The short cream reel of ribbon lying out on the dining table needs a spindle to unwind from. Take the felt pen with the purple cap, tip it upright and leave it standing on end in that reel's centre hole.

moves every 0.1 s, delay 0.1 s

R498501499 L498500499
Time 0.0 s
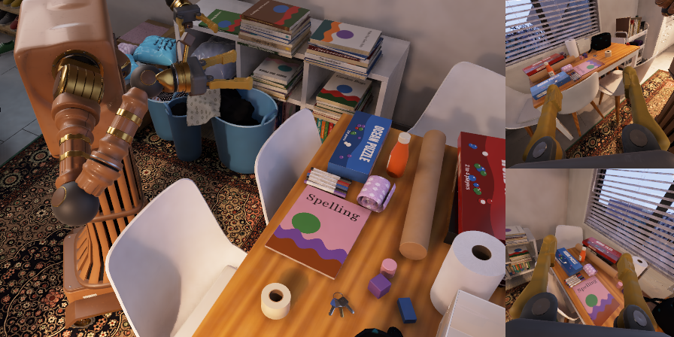C544 R495643486594507533533503406100e404681414 L458683604546513412412494453100e370641683

R499500498
R502503498501500502500
R509507497501501505500
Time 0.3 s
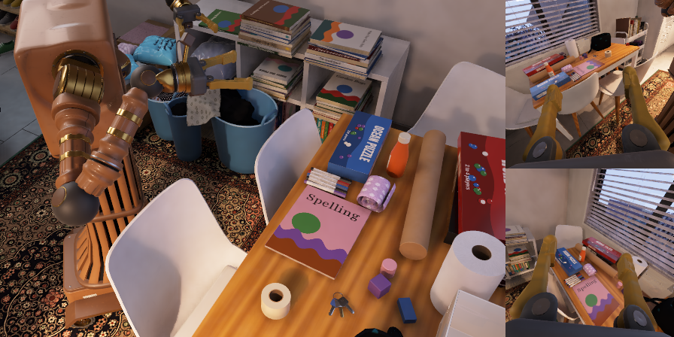C544 R496643486594507533533503406100e404681414 L458683604546513412412494453100e370641683

R519514496501503509500
R529522496501505513500
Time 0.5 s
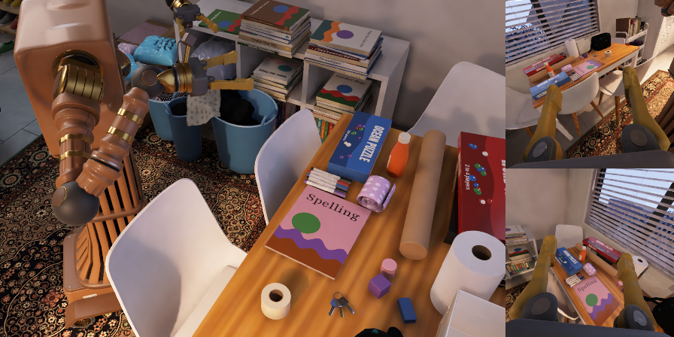C544 R497644486594509533533504406100e404680414 L458683604546513412412494453100e370641683

R538530495501507516500
R545539495501509520500
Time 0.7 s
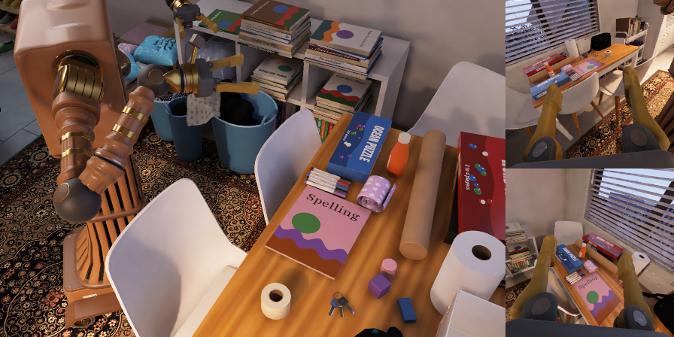C544 R501646485594514531531507405100e406677414 L458683604546513412412494453100e370641683

R551547495501511522500
R556556496501513524500e553439518
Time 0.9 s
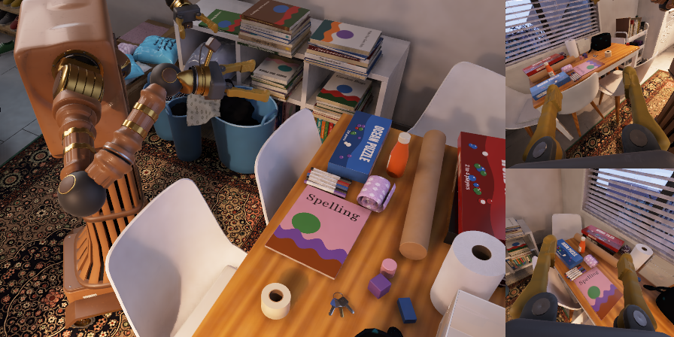C544 R507651485593523528526510404100e410671414 L458683604546513412412494453100e370641683

R558565498500516524500
R558573501499518524500
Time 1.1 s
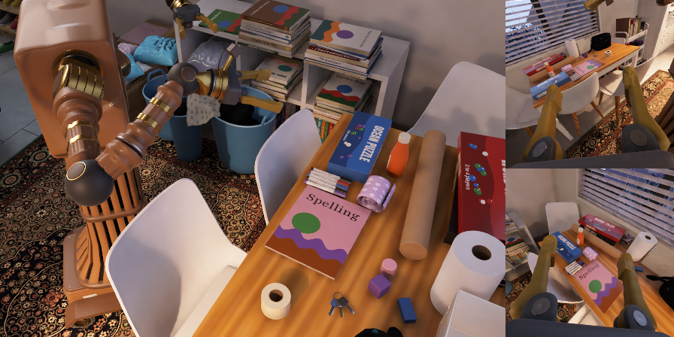C544 R516659484591534522519513403100e416664415 L458683604546513412412494453100e370641683

R556579505498519523500
R553584508497520521500e579466560
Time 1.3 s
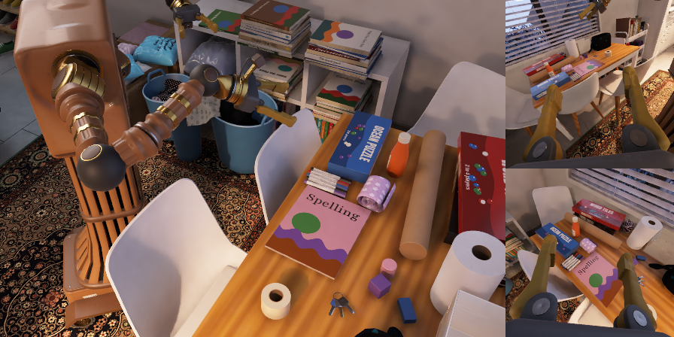C544 R526670484588546514508515401100e423656419 L458683604546513412412494453100e370641683

R547587511496521519500e579478569
R541590516495521516500e578492577
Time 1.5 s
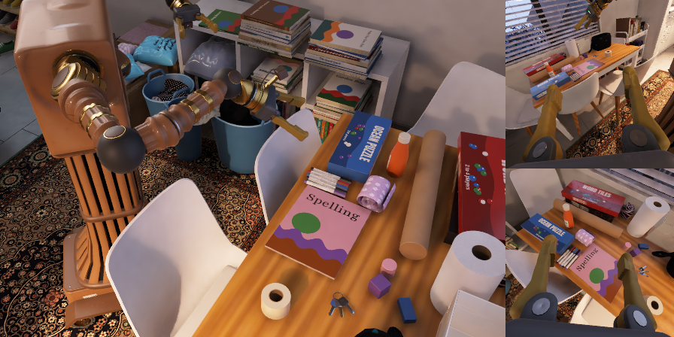C544 R535682485582556505496514401100e433650425 L458683604546513412412494453100e370641683

R533590521494520512500
R526588526494518509500
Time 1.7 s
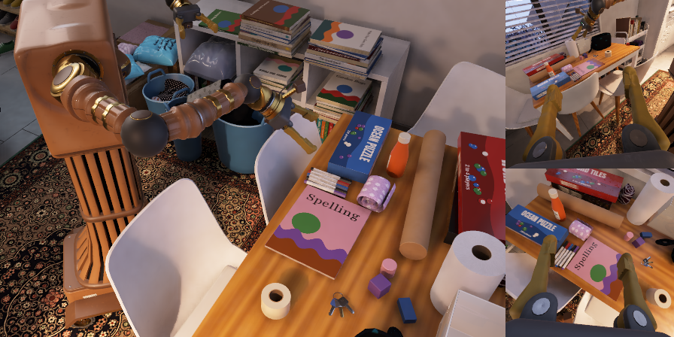C544 R542695486577564494484511402100e444648434 L458683604546513412412494453100e370641683

R518584530494517506500
R511579532495515504500
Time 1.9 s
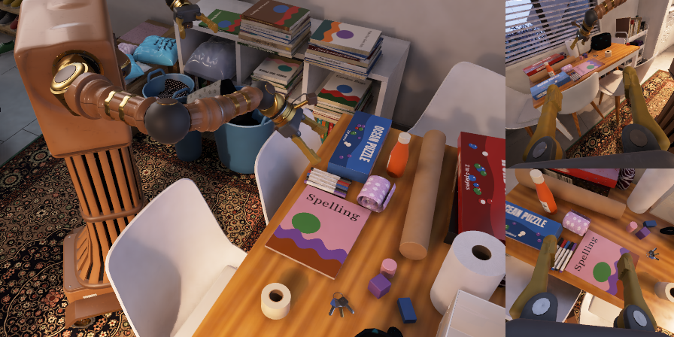C544 R547709490572568485473507404100e454648445 L458683604546513412412494453100e370641683

R505572534496513502500
R500564534497510501500
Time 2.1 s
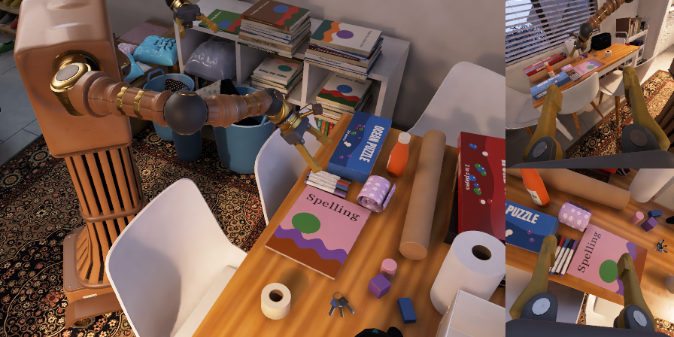C544 R550721494568570476465503406100e461652456 L458683604546513412412494453100e370641683

R496555532498508500500
R493546528499506499500
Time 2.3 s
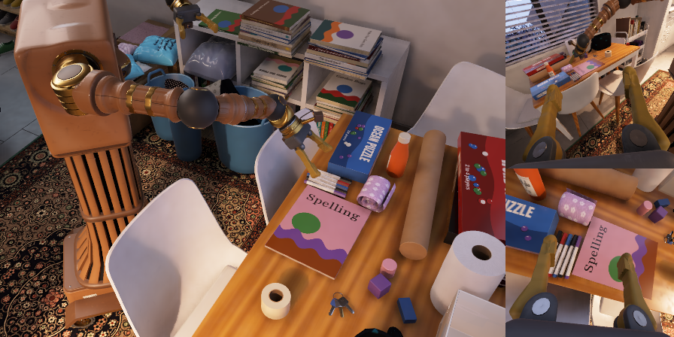C544 R551732499565570471459500409100e466656466 L458683604546513412412494453100e370641683

R492536523499505499500
R493525516
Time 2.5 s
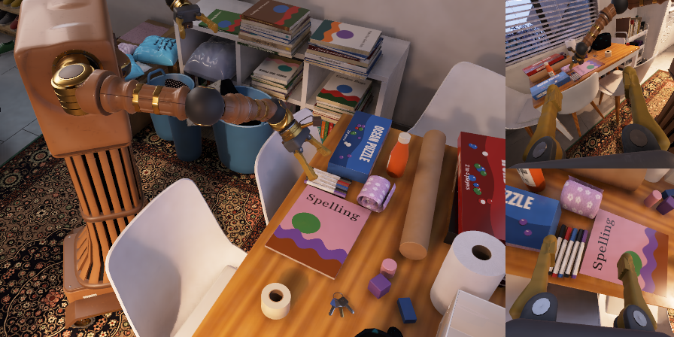C544 R551739504564569468455500410100e468661474 L458683604546513412412494453100e370641683

R495515510
hold
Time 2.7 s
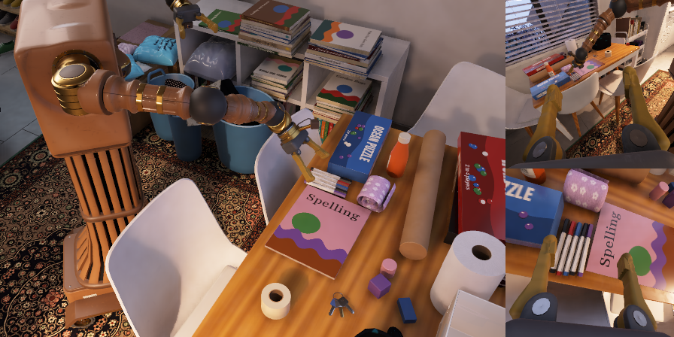C544 R550744507564569466453500412100e469664478 L458683604546513412412494453100e370641683

hold
hold
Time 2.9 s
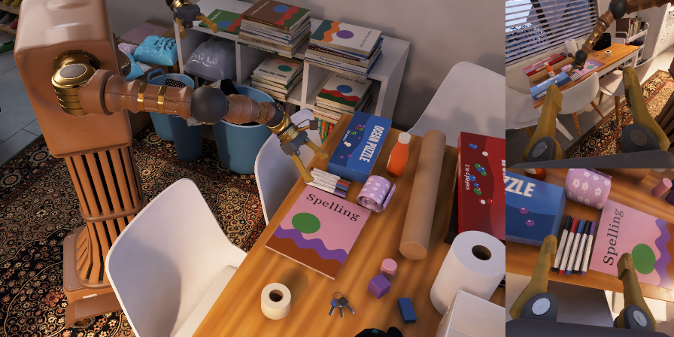C544 R550746509564569466453500412100e469665480 L458683604546513412412494453100e370641683

hold
hold
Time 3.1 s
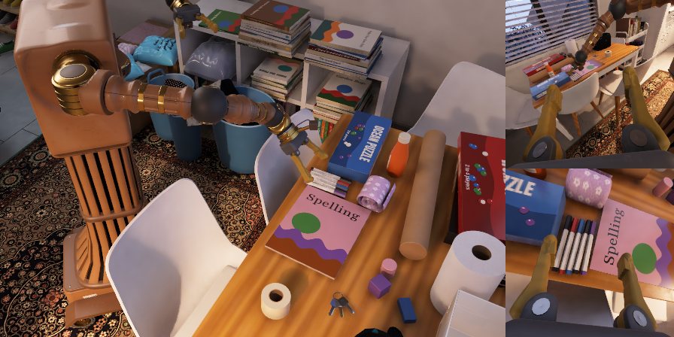C544 R550746509564569466453500412100e469665480 L458683604546513412412494453100e370641683

hold
hold
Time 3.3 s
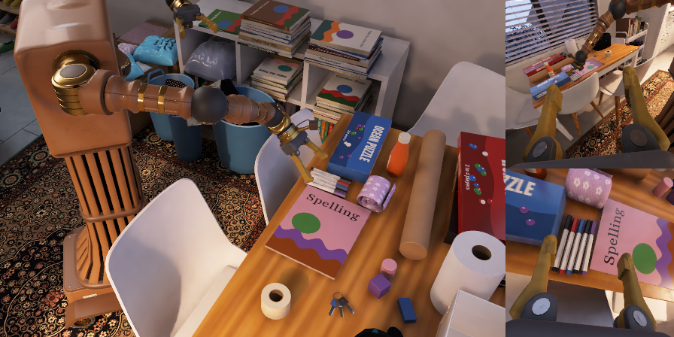C544 R550746509564569466453500412100e469665480 L458683604546513412412494453100e370641683

R496500498
hold
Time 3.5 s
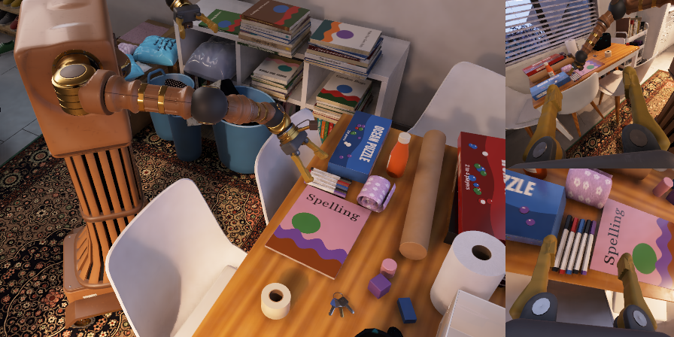C544 R550746509564569466453500412100e469665480 L458683604546513412412494453100e370641683

hold
hold
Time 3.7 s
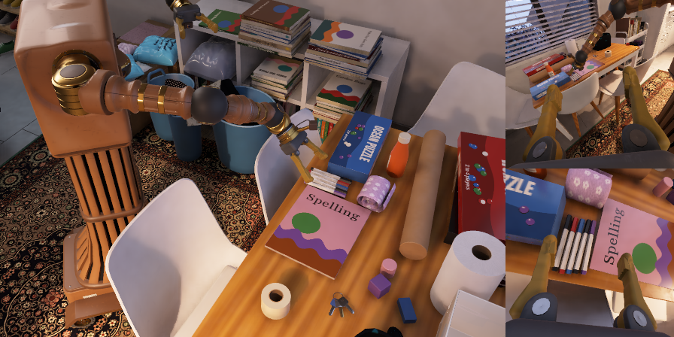C544 R549746509564569466453500412100e469665480 L458683604546513412412494453100e370641683

R497501499500500500460
R497504498500501500460
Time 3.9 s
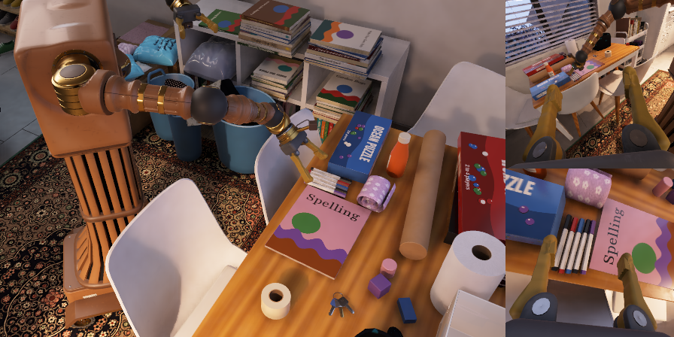C544 R549746509564569466453500412100e469665480 L458683604546513412412494453100e370641683

R497509498500501500460
R497516497500501500460
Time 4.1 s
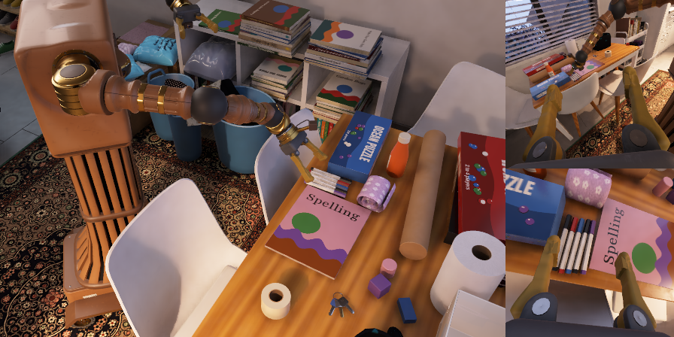C544 R549746509564569466453500412083e469665480 L458683604546513412412494453100e370641683

R497521496500500500460
R497523496500500500460
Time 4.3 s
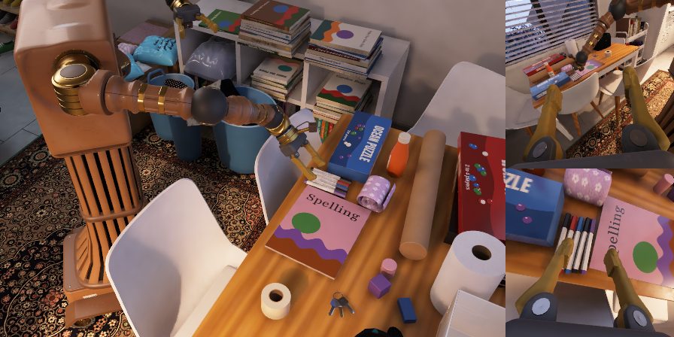C544 R549748508564569465452500412044e469666480 L458683604546513412412494453100e370641683

R497523496500500500470
R497519498
